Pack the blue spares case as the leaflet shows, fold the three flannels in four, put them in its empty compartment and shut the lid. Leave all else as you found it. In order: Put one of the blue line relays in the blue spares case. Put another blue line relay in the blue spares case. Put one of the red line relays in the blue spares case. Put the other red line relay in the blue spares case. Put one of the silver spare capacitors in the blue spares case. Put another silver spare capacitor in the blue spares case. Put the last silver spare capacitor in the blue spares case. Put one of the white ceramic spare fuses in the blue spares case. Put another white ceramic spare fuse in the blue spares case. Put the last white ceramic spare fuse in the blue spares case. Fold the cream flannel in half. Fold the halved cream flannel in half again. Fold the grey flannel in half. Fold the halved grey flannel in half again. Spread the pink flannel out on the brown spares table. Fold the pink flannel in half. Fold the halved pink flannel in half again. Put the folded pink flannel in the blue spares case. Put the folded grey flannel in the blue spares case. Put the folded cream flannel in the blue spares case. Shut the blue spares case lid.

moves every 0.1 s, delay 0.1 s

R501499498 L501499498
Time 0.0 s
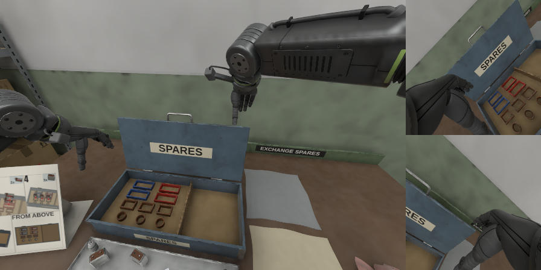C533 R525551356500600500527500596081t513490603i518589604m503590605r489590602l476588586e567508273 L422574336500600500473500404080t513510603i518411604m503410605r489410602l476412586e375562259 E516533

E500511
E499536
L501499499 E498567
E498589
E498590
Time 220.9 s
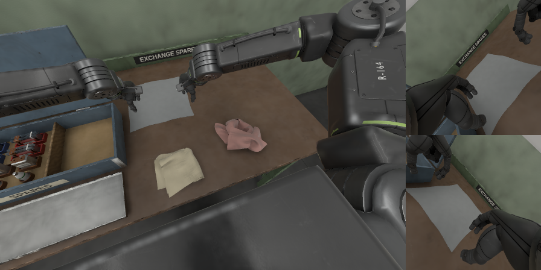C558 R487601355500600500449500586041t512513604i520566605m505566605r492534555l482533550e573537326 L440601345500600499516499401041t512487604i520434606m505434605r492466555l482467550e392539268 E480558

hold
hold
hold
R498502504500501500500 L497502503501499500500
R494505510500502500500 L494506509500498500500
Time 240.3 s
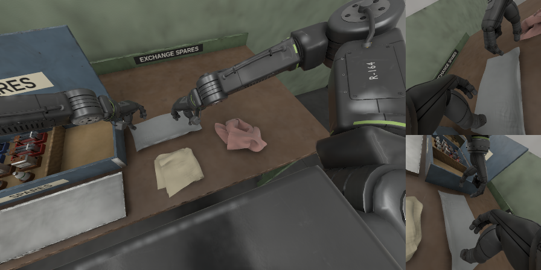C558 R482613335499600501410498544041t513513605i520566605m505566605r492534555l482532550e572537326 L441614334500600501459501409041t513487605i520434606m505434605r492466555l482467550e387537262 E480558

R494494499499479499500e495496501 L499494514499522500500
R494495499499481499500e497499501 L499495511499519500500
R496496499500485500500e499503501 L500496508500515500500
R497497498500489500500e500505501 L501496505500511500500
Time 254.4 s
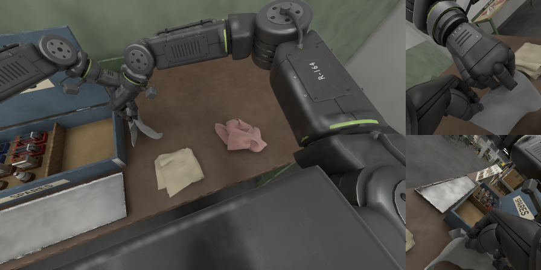C558 R445597325501600499406500466000t512530605i521542605m505543606r491536547l482535542e539540330 L438597344500600500406500466000t518469604i518456605m505463605r491464547l482465542e391546269 E480558

R529499509 L529499509
R533499511 L532499511
R535499511 L535499511e521499521
R535499511 L535499512e522498520
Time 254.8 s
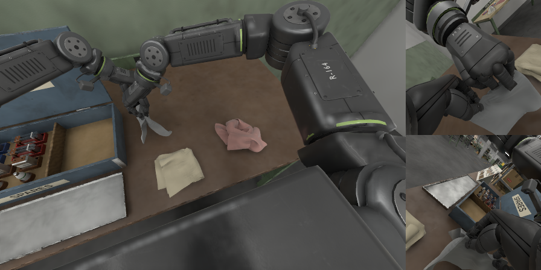C558 R453597328500600499406500466000t512530605i521542605m505543606r491536547l482535542e545540330 L446597347500600499406499466000t518469604i518456605m505463605r491464547l482465542e394547272 E480558

R535498511e531501498 L535499511e522497520
R535498511e530500497 L534499511e523499520
R534499511 L534499511e524498518
R534500511 L534499511
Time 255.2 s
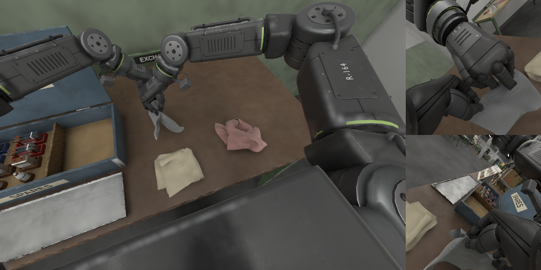C558 R464596332500600499406500466000t512530605i521542605m505543606r491536547l482535542e556540330 L457597351500600499406499466000t518469604i518456605m505463605r491464547l482465542e401545278 E480558

R534501511 L534500511501500500500
R534502511 L534501512
R534503511 L534503511
R533504510 L533504511
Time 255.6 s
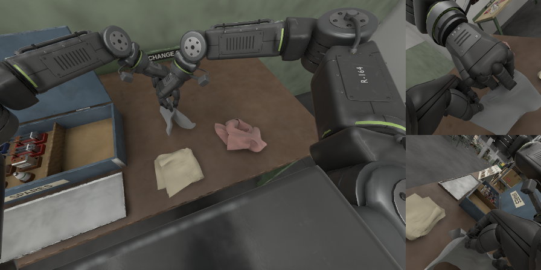C558 R477597337500600499406500466000t512530605i521542605m505543606r491536547l482535542e568543328 L470597355500600500406499466000t518469604i518456605m505463605r491464547l482465542e411546285 E480558

R530504510 L530505509
R526503508e518503494 L526504508
R520502506e514502495 L520503506
R514501504e510499496 L514501504
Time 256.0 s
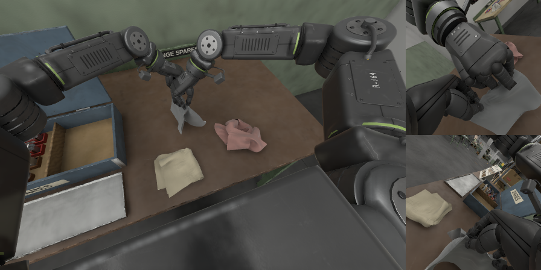C558 R485598340500600499406500466000t512530605i521542605m505543606r491536547l482535542e574544326 L478599358499600500406499466000t518469604i518456605m505463605r491464547l482465542e417547288 E480558

R508501501 L508500502
L504500500
R501499499
R500499499
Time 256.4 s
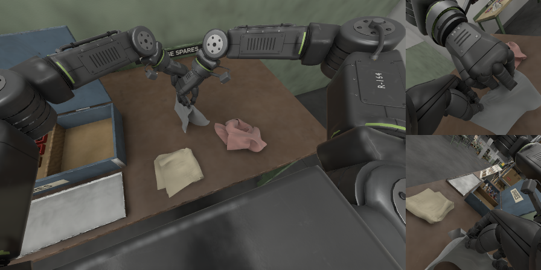C558 R488599341500600499406500466000t512530605i521542605m505543606r491536547l482535542e577544325 L481599359499600500406499466000t518469604i518456605m505463605r491464547l482465542e421547290 E480558

hold
hold
hold
hold
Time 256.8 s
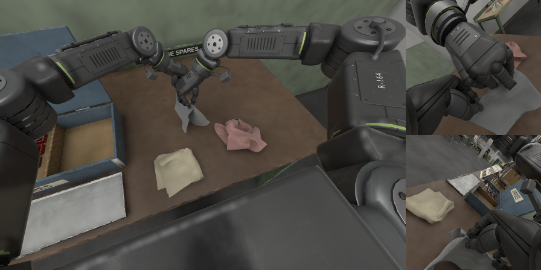C558 R488599341500600499406500466000t512530605i521542605m505543606r491536547l482535542e577544325 L481599359500600500406500466000t518469604i518456605m505463605r491464547l482465542e421548290 E480558

R499499498 L498499498
hold
hold
R499499498
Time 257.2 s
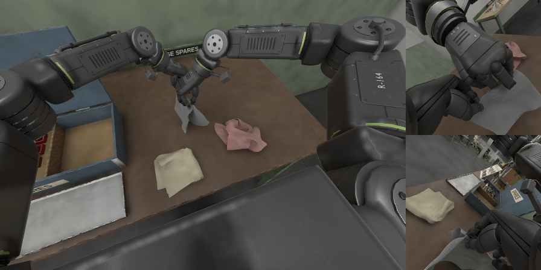C558 R488599341500600499406500466000t512530605i521542605m505543606r491536547l482535542e577544325 L481599359500600500406500466000t518469604i518456605m505463605r491464547l482465542e421548290 E480558

hold
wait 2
R497502497 L498501498
R495504497501500500500 L495504497
R492508495 L492508496500500499500
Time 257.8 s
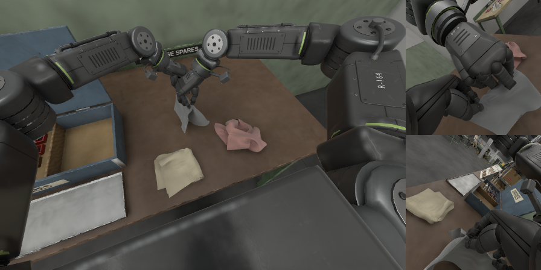C558 R488599341500600499406500466000t512530605i521542605m505543606r491536547l482535542e577544325 L481599359500600500406500466000t518469604i518456605m505463605r491464547l482465542e421548290 E480558

R489510495501500499500 L489510495e493505497
R487513493 L487512494501500499500e490507497
R485513493 L484513493501500499500e488506496
R483513492501500498500 L482513492501500498500
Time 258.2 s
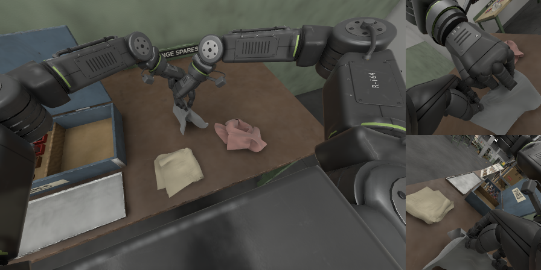C558 R485602340501600500406501466000t512530605i521542605m505543606r491536547l482535542e574545326 L478602358500600500406500466000t518469604i518456605m505463605r491464547l482465542e418549289 E480558

R481511492501500497500 L481511492501500497500
R479510491501500497500 L480509491501500496500
R479509491502500497500 L479509491501500497500
R479509491502500497500 L479509491501500497500
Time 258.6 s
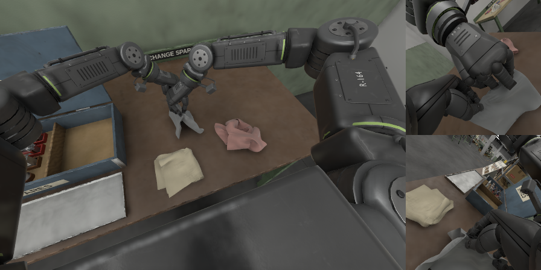C558 R478607337504600500406504466000t512530605i521542605m505543606r491536547l482535542e566545328 L471607356504600501406504466000t518469604i518456605m505463605r491464547l482465542e411552285 E480558

R480509491 L480509492501500498500
R481510491501500498500 L481510492501500497500
R481511492501500498500 L481511492
R482512492501500497500e477500503 L481512492501500497500
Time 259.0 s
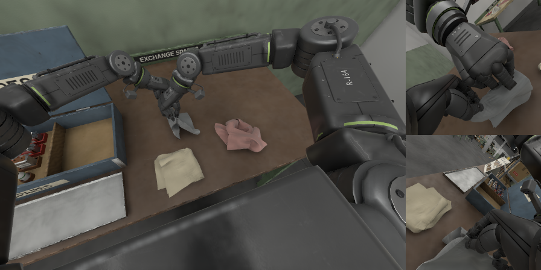C558 R472610335507600502406507466000t512530605i521542605m505543606r491536547l482535542e559546330 L465610353507600503406507466000t518469604i518456605m505463605r491464547l482465542e405556281 E480558

R482513492501500497500e474501503 L482514492501500497500
R484514492502500497500 L483514493501500497500
R484515492501500497500 L484516493501500497500
R485516493501500497500 L484515493501500497500
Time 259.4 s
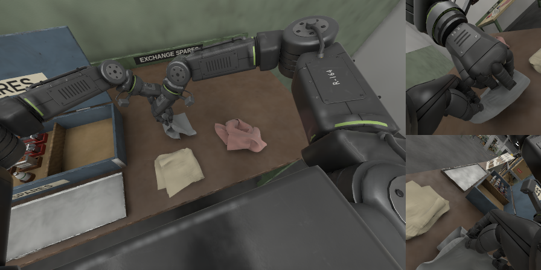C558 R467614333510599503407511466000t512530605i521542605m505543606r491536547l482535542e553546331 L460614351510599503407510466000t518469604i518456605m505463605r491464547l482465542e402559279 E480558

R485516493501500497500 L484516493501500497500
R484516493 L484515493501500497500
R484515492502500498500 L485515493e494510493
R484515493502500498500 L485515493501500498500e494510492
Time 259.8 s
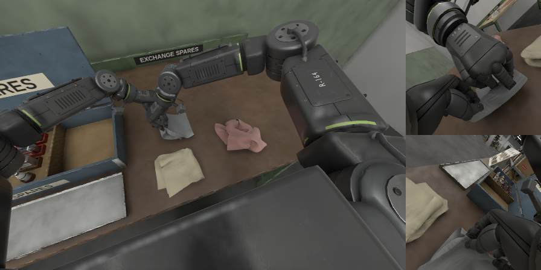C558 R462620331514599504407514466000t512530605i521542605m505543606r491536547l482535542e546548331 L455620350513599504407514466000t518469604i518456605m505463605r491464547l482465542e399564275 E480558

R485515493502500497500 L485515494502500498500e495511493
R485515493 L484516494502500497500e495513491
R485515493501500497500 L484516494501500497500
R486514493 L486514494
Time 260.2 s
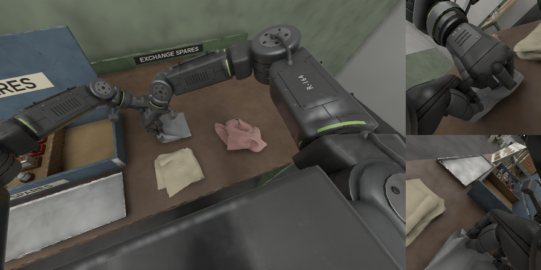C558 R457625329517598505407518467000t512530605i521542605m505543606r491536547l482535542e539550330 L450625348516599506407517467000t518469604i518456605m505463605r491464547l482465542e397567272 E480558

R488512494501500498500e480504497 L488512494501500498500
R491509495e485503497 L491509495e498510496
R494506496501500499500 L494506496501500499500e500506498
L497502498
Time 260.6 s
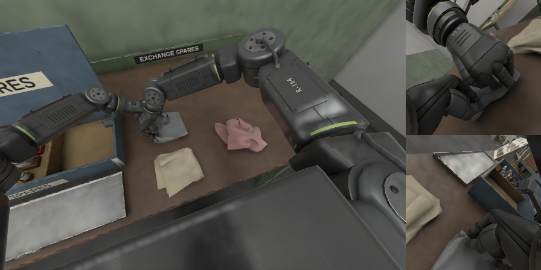C558 R453628328519598506408520467000t512530605i521542605m505543606r491536547l482535542e533551329 L445628346519598507408520467000t518469604i518456605m505463605r491464547l482465542e395569269 E480558

R499502498
hold
hold
hold
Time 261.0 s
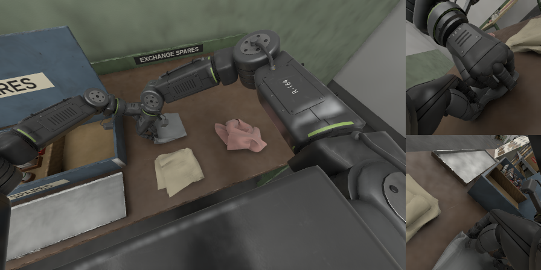C558 R451630327520598506408521467000t512530605i521542605m505543606r491536547l482535542e531552329 L444630346519598507408520467000t518469604i518456605m505463605r491464547l482465542e395571269 E480558

R501499499t506539478m498483488 L500499499499500500500t500467482m497515489
R501498499t504528486i496490495m499492493r500500501l500500501 Lt498477489i499508496m499505494r500500501l500500501
R500496499500500501500t502503497i501510501m500509499r500498505l500499502 L499497499499500501500t496499498i502491500m501486499r500502505l501501503
R499495498t501485499i501522500m500521499r500499506l501497505 L499496499t495516501i502480501m500474501r500502507l501502505
R499494498499500502500t501480500i500521500m501523500r500498507l501498506 L499494499500500502500t494521501i502478501m500477501r500502506
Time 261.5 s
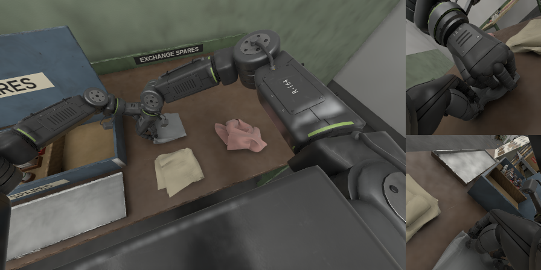C558 R451630327520598506408521467001t511532604i519545606m504545605r492536548l482535543e531552329 L444630346519598506408520467000t518468603i518454605m505460604r492465548l482465543e395571269 E480558

R499494498499500503500t500480500i499518498 L499493499500500502500m500481500
R499493498t500491500i499507499m500506500 L499493499499500503500t499508500i500494500m500492500r500500502l500500501
R500493498499500503500r500500501l500500501 L500493499499500503500l500500501
R500493499l500500501 L500493499499500503500i500501500r500500501l500500501
